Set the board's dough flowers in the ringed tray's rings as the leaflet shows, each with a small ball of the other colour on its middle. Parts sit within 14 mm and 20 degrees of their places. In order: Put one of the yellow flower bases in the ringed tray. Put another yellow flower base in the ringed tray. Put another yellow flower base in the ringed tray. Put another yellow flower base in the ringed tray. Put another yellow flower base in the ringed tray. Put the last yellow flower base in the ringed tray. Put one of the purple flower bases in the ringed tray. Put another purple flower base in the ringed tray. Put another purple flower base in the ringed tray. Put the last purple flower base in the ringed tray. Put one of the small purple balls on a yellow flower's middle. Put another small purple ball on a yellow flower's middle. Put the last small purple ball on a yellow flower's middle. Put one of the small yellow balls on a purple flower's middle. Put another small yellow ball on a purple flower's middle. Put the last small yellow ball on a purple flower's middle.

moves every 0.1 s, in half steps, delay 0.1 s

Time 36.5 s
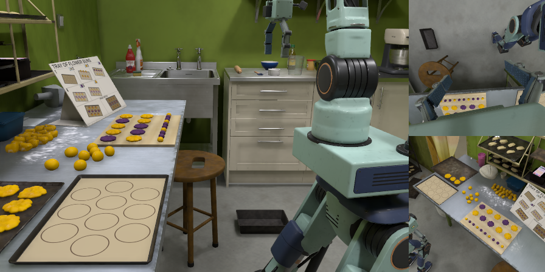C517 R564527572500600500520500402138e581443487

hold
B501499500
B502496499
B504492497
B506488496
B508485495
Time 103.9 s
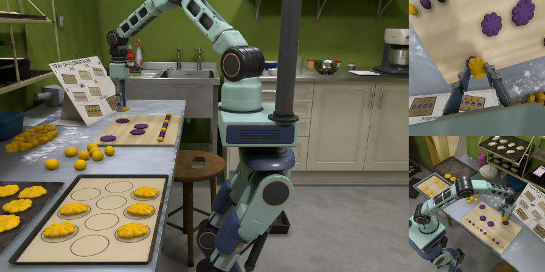C517 R413585627499600501497501400041e482473591

R508500388499494499500
R508498388499494499500
R508500388499494499500
R509500389499494499500
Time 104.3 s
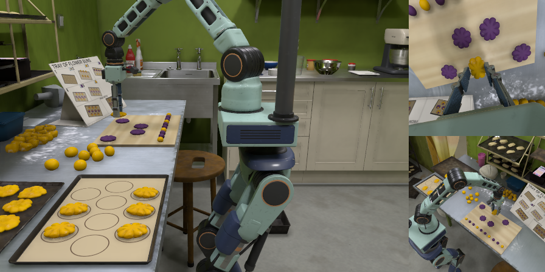C517 R415585602500600501502501400041e484464580

R508500388499494499500
R506500389499494499500
R508500388499492499500
R509500386497492500500e502486462
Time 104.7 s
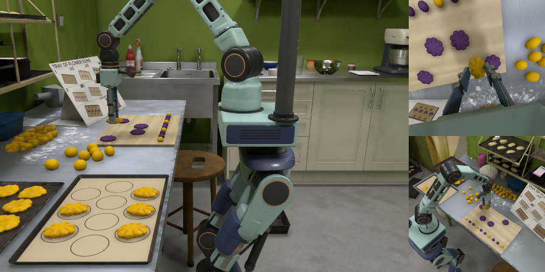C517 R417585578500600501506501400041e484459569

R509500389499494501500e500488465
R508500388500494500500
R508500388499494499500
R507500385499494499500
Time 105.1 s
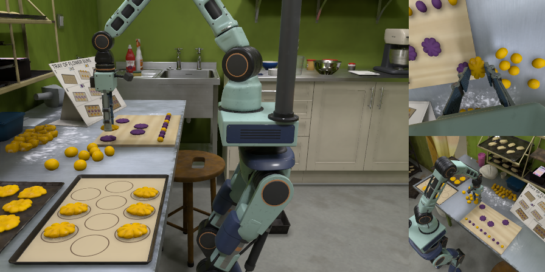C517 R419585553500600501511501401041e484456560

R507498385499494499500
R509500386497494500500
R509500386499492501500
R509500386500492500500
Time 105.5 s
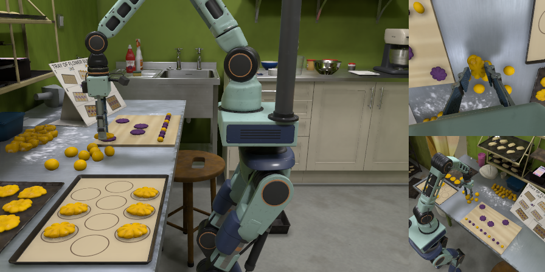C517 R421585529500600500516500401041e482455550

R508500391499494499500
R508500391499494499500
R509500386499494501500
R509500386499494501500e484518455
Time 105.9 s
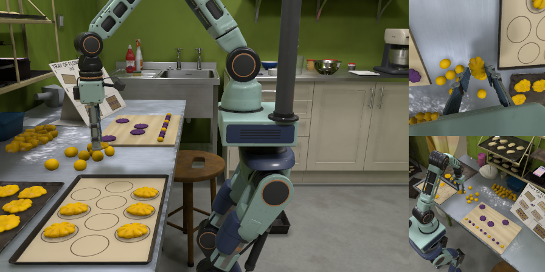C517 R423585504501600500521500402041e479457539

R509502386497494500500
R506506392497494500500
R509518389500494500500
R508532396500494500500
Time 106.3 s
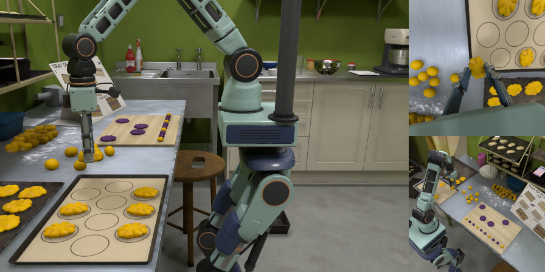C517 R425585480500600500525500403041e475462528

R505552423499494501500
R501562457
R501554482
R498536496
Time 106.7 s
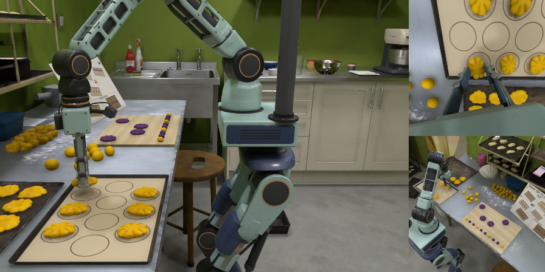C517 R426596462500600501529500404041e470471516

R500520500
R501510501500500500523
hold
hold
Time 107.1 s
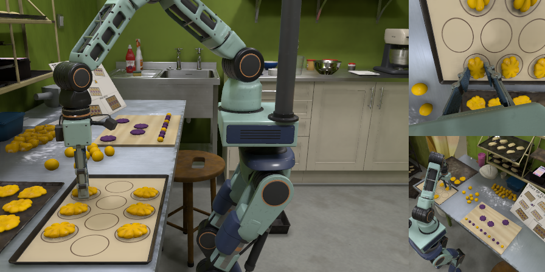C517 R426601462500600500529500404043e468474514

hold
hold
hold
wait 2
R500480500
